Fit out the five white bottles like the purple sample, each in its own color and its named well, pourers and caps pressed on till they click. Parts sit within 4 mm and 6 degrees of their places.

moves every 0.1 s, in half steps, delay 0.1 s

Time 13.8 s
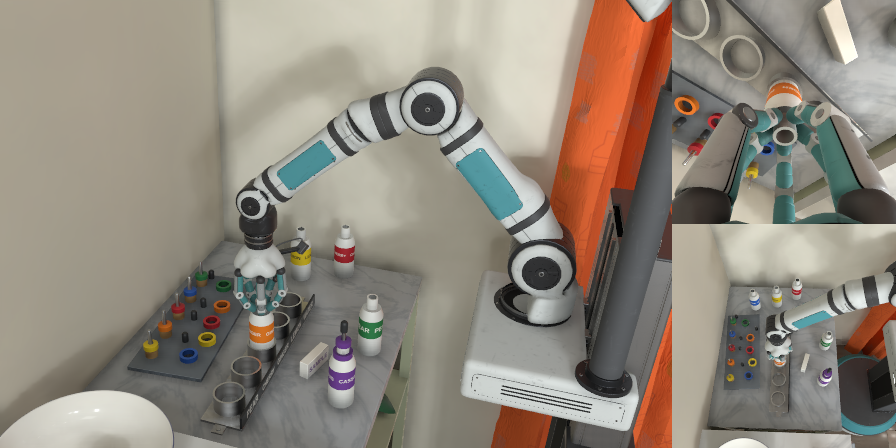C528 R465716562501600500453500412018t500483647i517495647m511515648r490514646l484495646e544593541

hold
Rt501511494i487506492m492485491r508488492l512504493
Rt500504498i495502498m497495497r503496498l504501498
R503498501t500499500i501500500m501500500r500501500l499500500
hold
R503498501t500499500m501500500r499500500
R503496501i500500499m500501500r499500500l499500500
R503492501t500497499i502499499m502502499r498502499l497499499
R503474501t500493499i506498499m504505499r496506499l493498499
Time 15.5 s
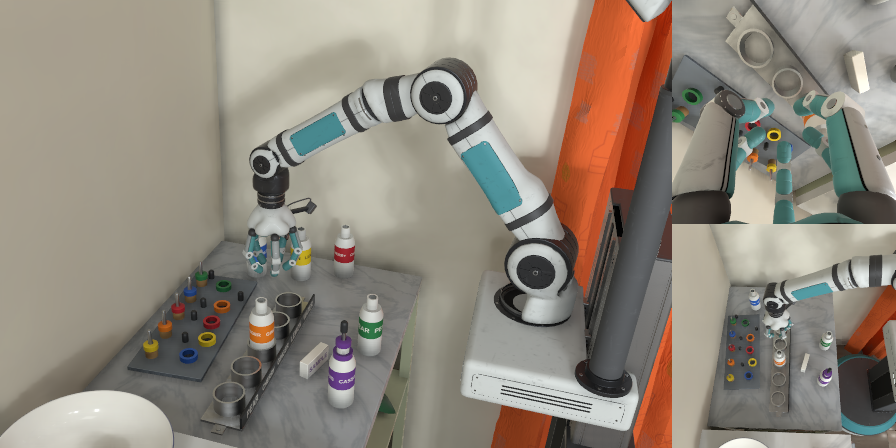C528 R470704587501600499463499407045t500469647i529490646m518525647r482525647l471491647e550591549

R521500597501488502500
R522500599501488502500
R522500599500488500500
R521500597500488500500
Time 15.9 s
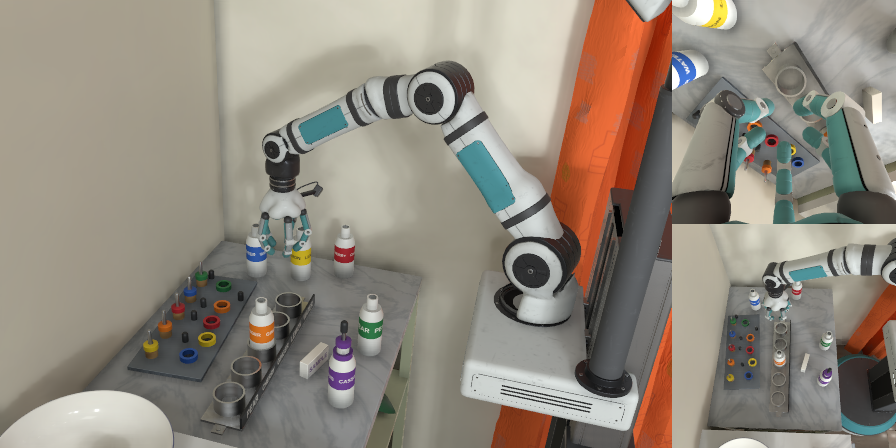C528 R474704609500600499472499404045t500469647i529490646m518525647r482525647l471491647e550594558

R520500596503488501500
R523500596503488501500
R522500595501488502500
R520502593501488502500
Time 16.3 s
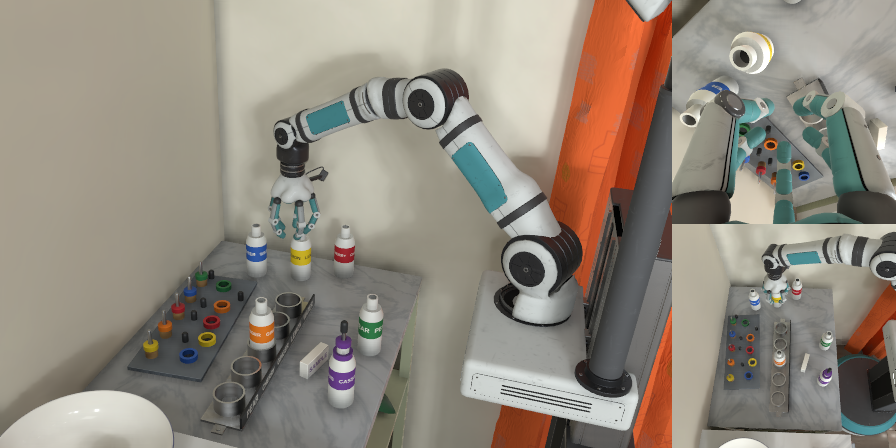C528 R479705630500600499481499402045t500469647i529490646m518525647r482525647l471491647e550600568

R517504585503490501500
R515508560
R511512536
R506508515500500500500
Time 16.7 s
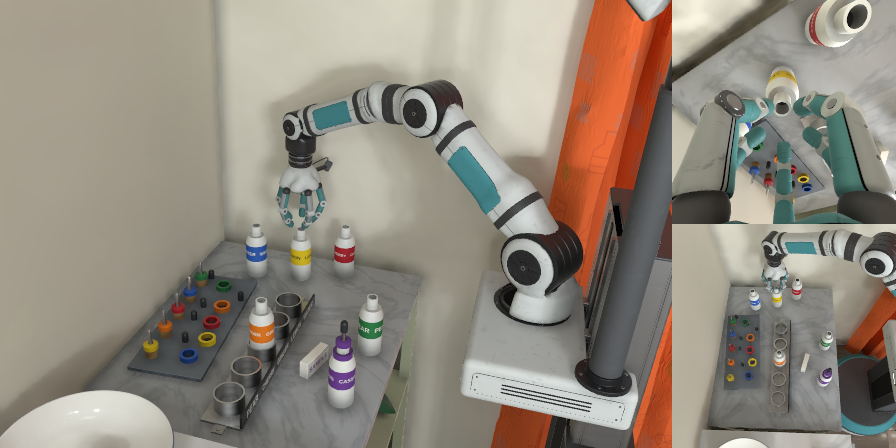C528 R482706646500600500486500401045t500469647i529490646m518525647r482525647l471491647e549608577

hold
hold
hold
hold
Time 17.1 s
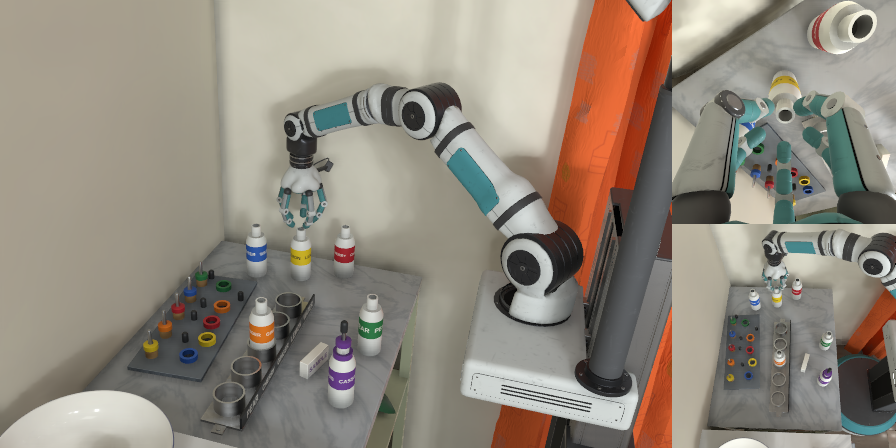C528 R482707648500600500486500401045t500469647i529490646m518525647r482525647l471491647e549610579

R501498497
R499498496
hold
R501496497
hold
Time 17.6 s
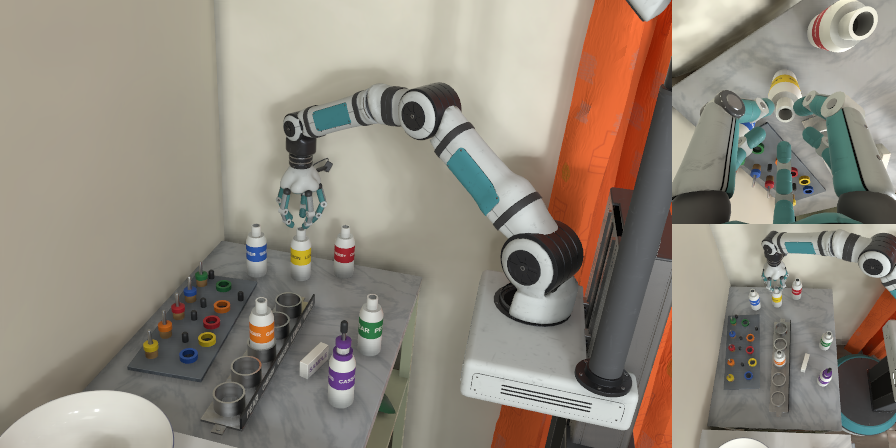C528 R482707647500600500486500401045t500469647i529490646m518525647r482525647l471491647e549610579

hold
R503514498t500503500i499501500m499498500r502497500l502501500
R505530497t500506500i496502500m497495500r504495500l505502500
R505538497
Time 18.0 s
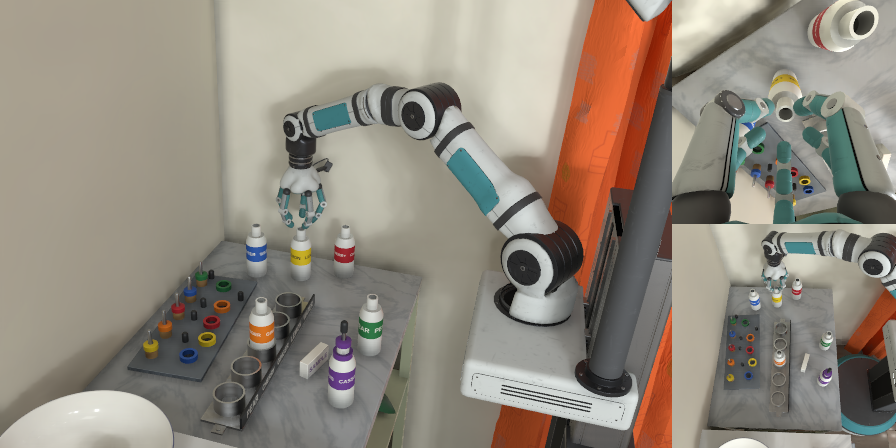C528 R482708647500600500486500401044t500470647i529490646m518525647r482525647l471491647e549610579

R503536498t500506500i495501500m497495500r504495499l505501500
R502526499t500506500i495501500m496495499r504495499l505501500
R502514499t500506500i495501500m496495500r504495500l505501500
R502506499t500506500i495502500m496495500r503496500l505502500
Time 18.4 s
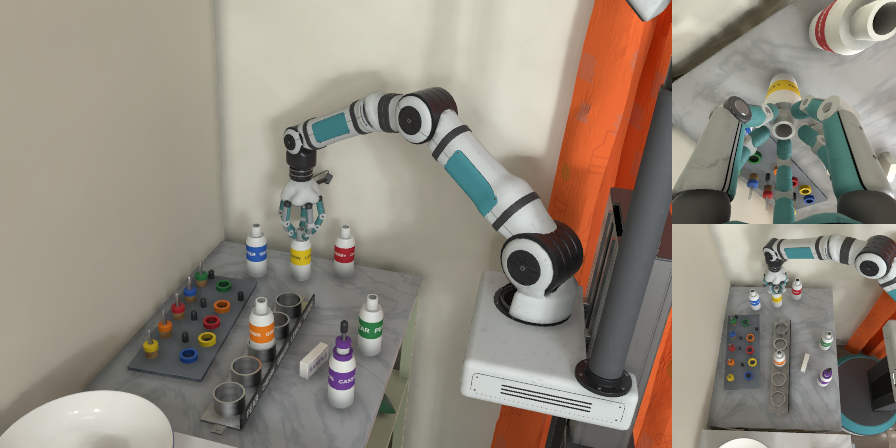C528 R482716647500600500486500401030t500478647i524492647m514519647r487519647l477492647e547613580

Rt500506500i495502500m497496500r503496500l505502500
Rt500501500i495502500r503495500l505502500
Rt500500499i495502500m500499499r500499500l506502500
Ri500500499r500499499l504501500
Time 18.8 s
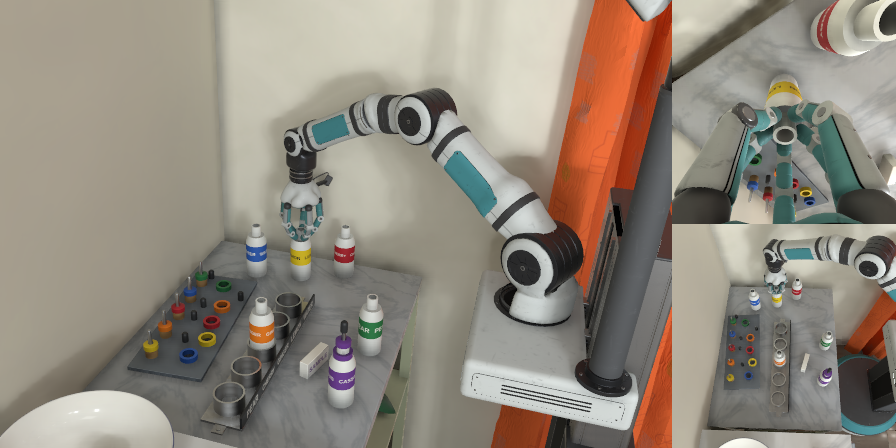C528 R482717647500600500486500401021t500482648i519494647m511516648r489515648l482494647e547613580

Rt500509497i492503496m495492496r505493496l507502496
Rt500514494i485505491m490486492r510487491l513504491
Rt500516492i480506488m487482488r513483488l518506488
R503494498
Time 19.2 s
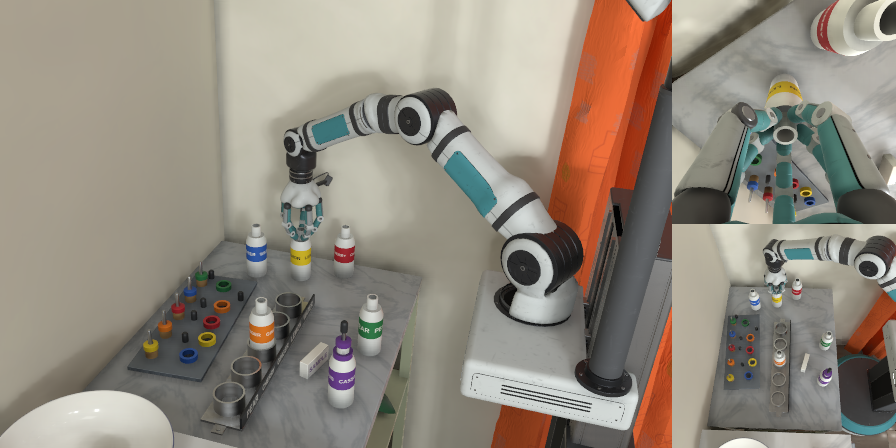C528 R482717647500600500486500401019t500483647i518494647m511515647r490514647l484495647e547613580

R503474498l516505490
R501450494
R498432480
R494430460
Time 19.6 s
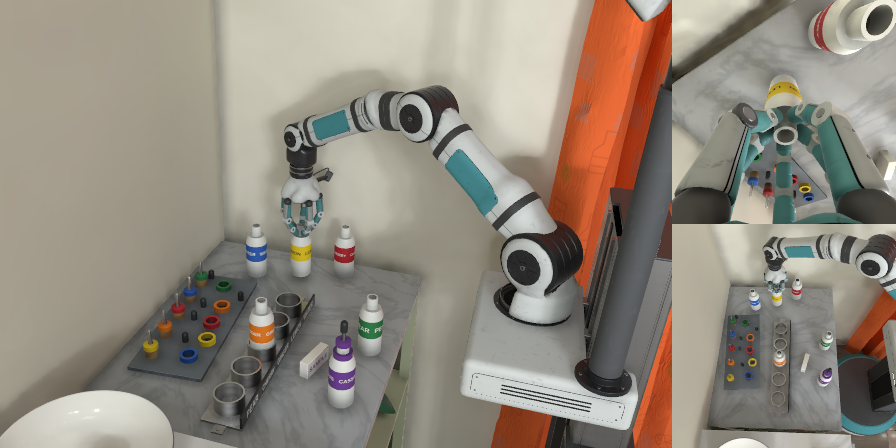C528 R482712647500600500486500401019t500484647i518494647m511515647r490514647l485495646e548611579

R488450430
R484476407
R483492395
R483496395
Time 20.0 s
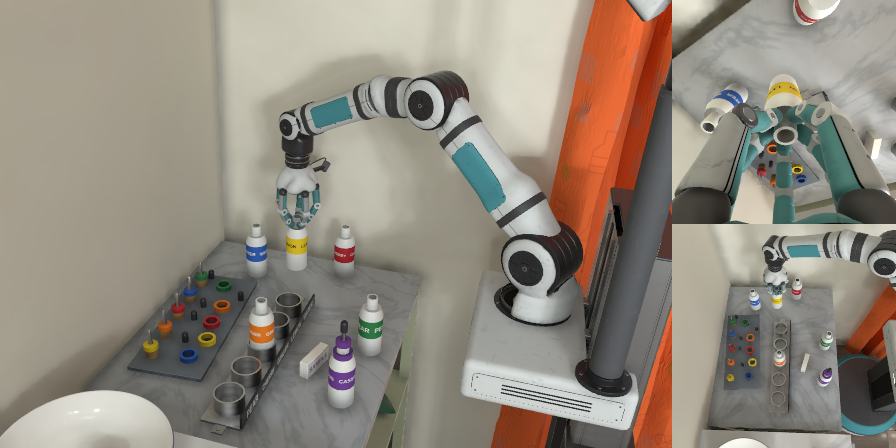C528 R480702633500600500486500401019t500484647i518494647m511515647r490514647l485495646e550601570

R484496397
R484496397
R484496397
R484498397m487483488r513485489
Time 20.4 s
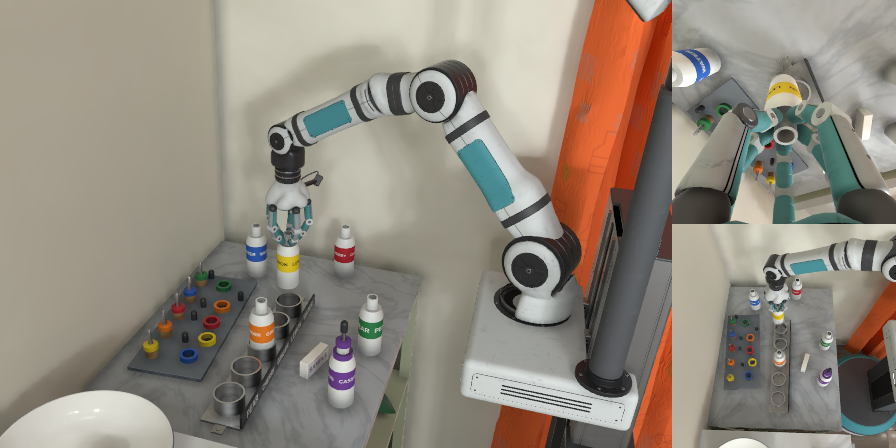C528 R476702610500600500486500401019t500484647i518494647m511515647r490514647l485495646e551593559

R485498401
R485500408
R489506432
R495508457
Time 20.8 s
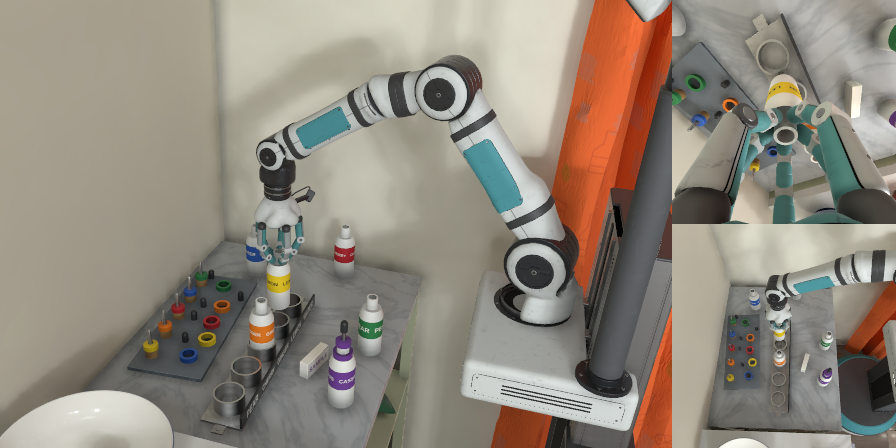C528 R472702588500600500486500401019t500484647i518494647m511515647r490514647l485495646e552589549

R499506481
hold
hold
hold
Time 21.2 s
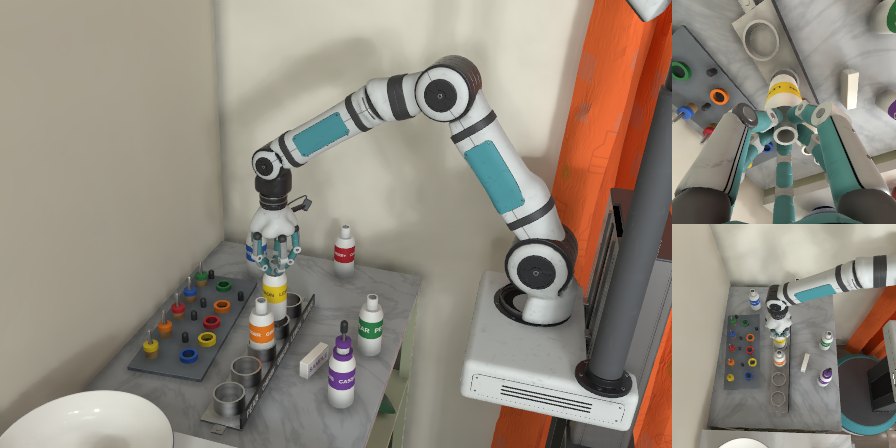C528 R471703582500600500486500401019t500484647i518494647m511515647r490514647l485495646e551589547

hold
hold
R504498502
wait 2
R501498502
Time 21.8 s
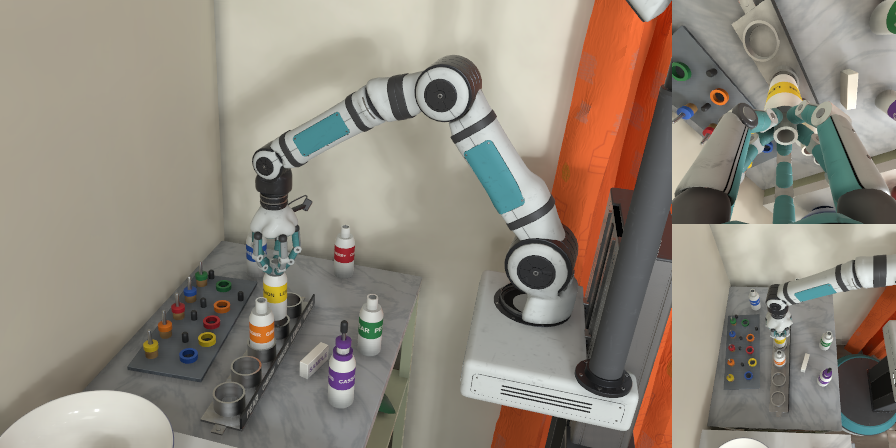C528 R471703582500600500486500401019t500484647i518494647m511515647r490514647l485495646e552589547

Ri481506489r514485489l516506490
R503500501
R504506502497500499500
R503512505
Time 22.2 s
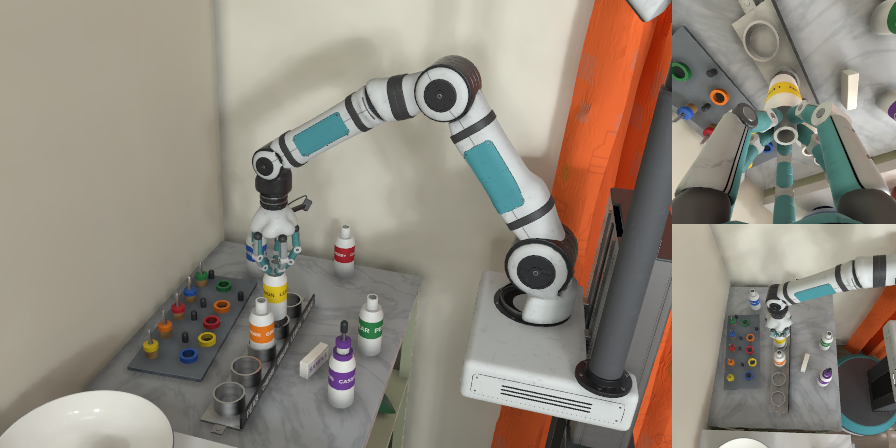C528 R471704583500600500486500401019t500484647i518494647m511515647r490515647l485495646e551589547

R502514503497500499500
R501512502
R503512501
R503516501
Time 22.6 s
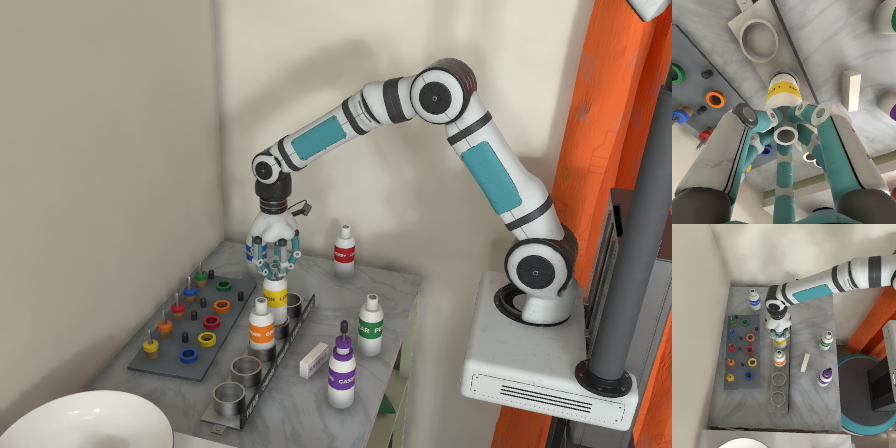C528 R471707583501600498486498401019t500484647i518494647m511515647r490515647l485495646e550591549

R503522501
R503528501
R503526501
R503522501
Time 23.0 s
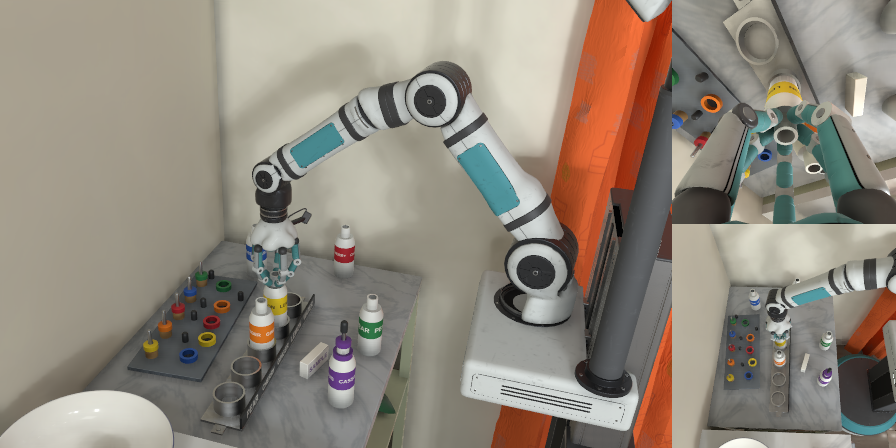C528 R471713583501600498486498401019t500484647i518494647m511515647r490515647l485495646e548592550

R503516501
R503510501t501513493i481507489
hold
hold
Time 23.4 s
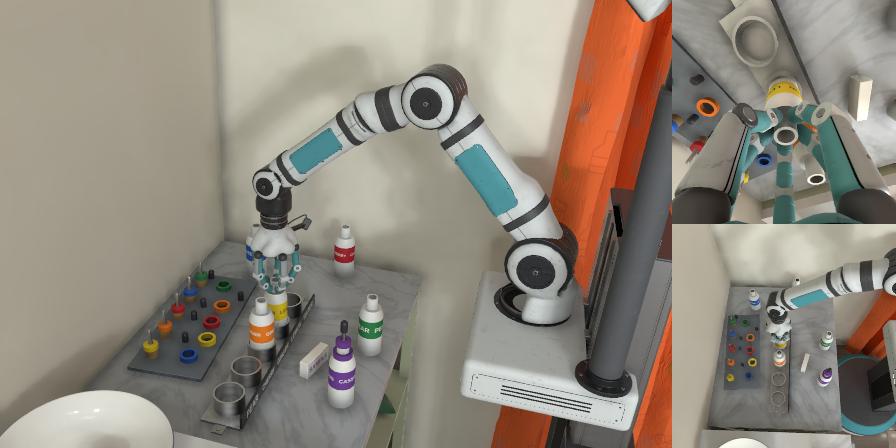C528 R471716583501600498486498401019t500484647i518495647m511515647r490515647l485495646e546594550

Rt500507497i490503495m493491495r507492495l508502496
Rt500501500i500499500m500499500r500499500l501500500
R503498501t500499500m500501500r500501500l499500500
Ri501500500m500501500r500501500
R503498501t500499499m500500499r500501499l499500499
R503492501i501500499m500501499
R503472501t500495499i504498499m503504499r497504499l495498499
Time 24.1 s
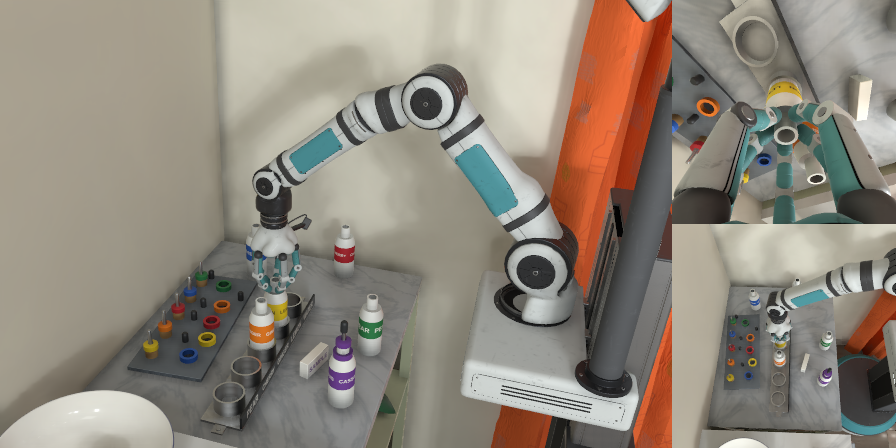C528 R471716583501600498486498401023t500482647i520494647m512517648r489516648l483495647e546594550

R500452507t500491499i508497499m505507499r495506499l492497500
R492446535501498502500t500489500i510496500m506508500r493508500l490496501
R485454566503494501500m504505500l492497501
R478472588504492502500i503499500
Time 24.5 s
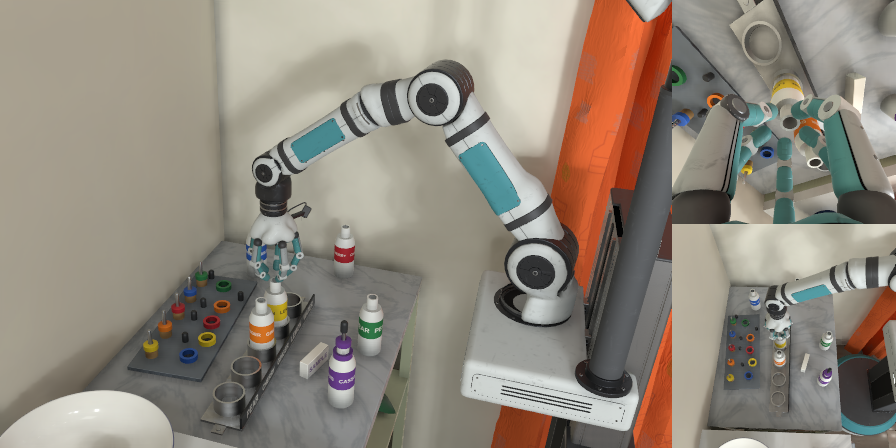C528 R470708586500600498487498401037t500473646i526492646m516523647r485521646l476492646e549592550

R475490597502490503500r499501500l497499500
R474498600503490505500i499500500
R474500600505490504500
R476500599505490504500
